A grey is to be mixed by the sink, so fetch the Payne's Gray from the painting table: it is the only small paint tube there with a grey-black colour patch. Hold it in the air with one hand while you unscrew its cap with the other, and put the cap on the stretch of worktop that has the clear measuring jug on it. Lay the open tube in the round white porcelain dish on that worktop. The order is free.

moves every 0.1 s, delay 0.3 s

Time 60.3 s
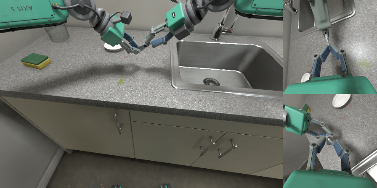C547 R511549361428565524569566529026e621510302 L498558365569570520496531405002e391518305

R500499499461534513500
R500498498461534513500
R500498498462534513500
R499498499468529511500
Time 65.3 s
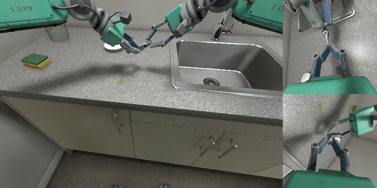C547 R511548361427565524442424530016e622526305 L498558365569570520496531405002e391518305

R502497498509492497500
R502496498
hold
hold
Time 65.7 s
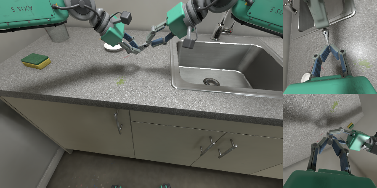C547 R511548361427564524431432474016e622528305 L498558365569570520496531405002e391518305

hold
R504495497 L498500499
R509491496 L496502500
R510491496500501498500 L495502501500500501500
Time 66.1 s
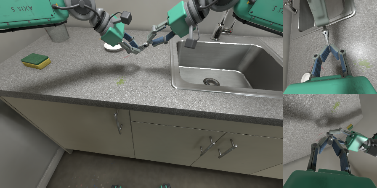C547 R512548361428565524431434471016e622528305 L498558365569570520496531405002e391518305

R508496497500501494500 L494501504501500502500
R501505500500502490500 L491501509502499504500
R495513503500502488500 L488501515502498506500
R491517505501502486500 L482502524503497509500
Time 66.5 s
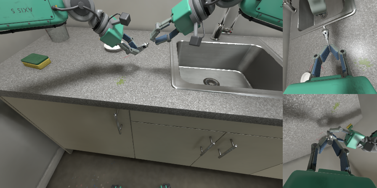C547 R515545360428565525430434471016e624526304 L496559366568570520496531405002e390518305

R489519506501503484500 L477504531505496513500
R489519506501503484500 L474504535506495515500
R490519505501503484500 L472504537506495516500
R491519505501503484500 L471504538506495516500
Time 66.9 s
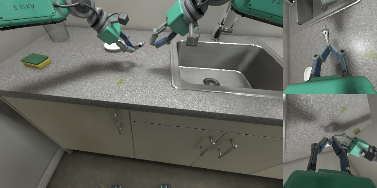C547 R513552362444578527418450473016e615520308 L490561375559577525495534406002e394515306

R490519505502503485500 L472504538506494516500
R490519505502503485500 L472505538506494517500
R491518505501502485500 L472504538506495517500
R492516504501502486500 L474503535506496515500
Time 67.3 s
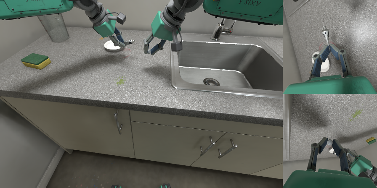C547 R509561365465589530407472477016e602515312 L478564391538586535493540409002e403512308

R493513503501502488500 L478503530506496513500
R495509502501502492500 L483502522505497510500
R497505501501501495500 L489500514503498507500
R499502499 L496499506
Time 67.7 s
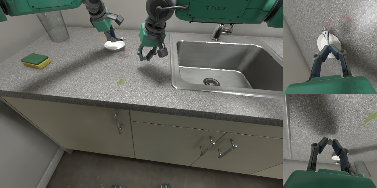C547 R505568367484593532403491479016e591513314 L467566406517589542489544411002e412513311

hold
R501498499500500500500
R501498499
R500499499 L500499498
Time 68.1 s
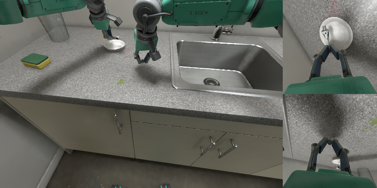C547 R503572368493594533402500481016e585513315 L462567414506588546487547413002e419515312

R500503499 L500504499
R501506499 L501509499
R501508499e500510502 L501511500
R502508499e500509502 L501510500
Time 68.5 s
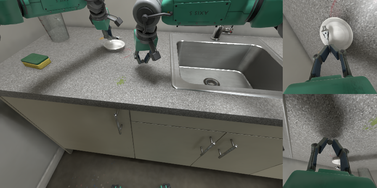C547 R503572368493594533402500481016e584513315 L462567414506588547487547413002e419515312

R501507499e498508502 L501509499
R501505499 L500507498
R500505499 L500507498
R500504499500500500514 L500505498500499500510
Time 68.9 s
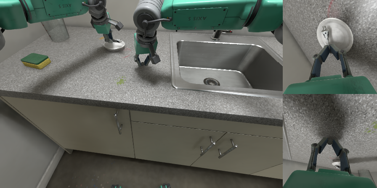C547 R504576368493594533402500481016e585515316 L462572414506588546487547413002e419517313

R500502499 L500503498500499500509
hold
hold
hold
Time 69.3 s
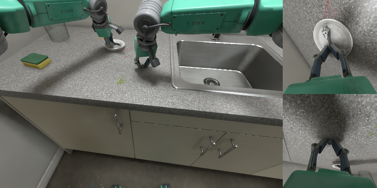C547 R504578368493594533402500481016e585517316 L462576414506588547488547413002e419519313

hold
hold
hold
hold
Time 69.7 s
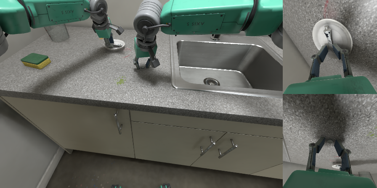C547 R504579368493594533402500481030e585517316 L462576414506588547488547413015e419519313

hold
R502499499 L501498498
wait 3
R501494497 L500495496
R501489495 L500491494500500501503
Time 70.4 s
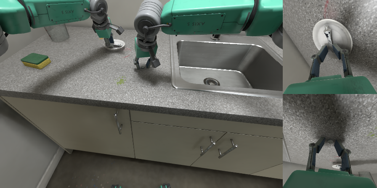C547 R504579368493594533402500481030e585517316 L462576414506588547488547413015e419519313

R501482493 L499489493
R502478492501500500509 L500488493500501500515
R502477491 L499484491
R502477491500500500529 L499479489500500500520
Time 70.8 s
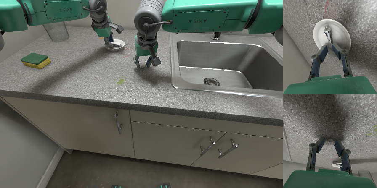C547 R504576367493594533402500481030e585516316 L462574413505588547488547412015e419518313

R502473490 L499474486e493483493
R502470488500500500526 L499470483500500500529
R503471489 L498468482
R502475490499500500508 L498470483500500500517
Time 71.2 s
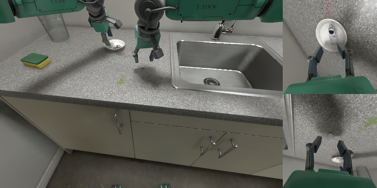C547 R505566364493594534402500481059e587510314 L462567409506588547487547413051e415513311

R501482493 L499477488
R501488496 L500484491
R501494498 L500492495
hold
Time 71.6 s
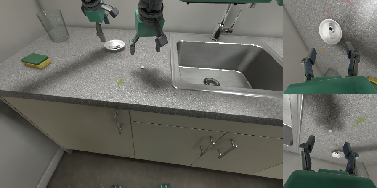C547 R505555360493594533402500481080e589504312 L460555403506588547488547413081e409504307

R501498499
L501498499
hold
hold
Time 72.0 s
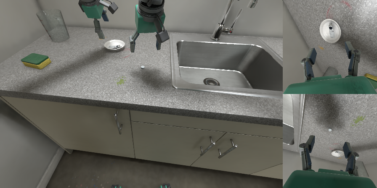C547 R506553359493594533402500481080e589502311 L460552401506588547488547413081e408501306

hold
hold
hold
hold
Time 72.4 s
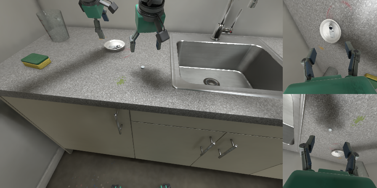C547 R506553359493594533402500481080e589502311 L460552401506588547488547413081e408501306

hold
hold
hold
hold
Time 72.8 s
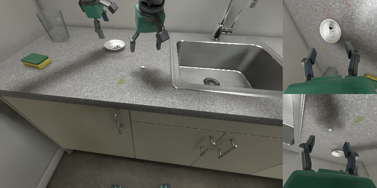C547 R506553359493594533402500481080e589502311 L460552401506588547488547413081e408501306

done
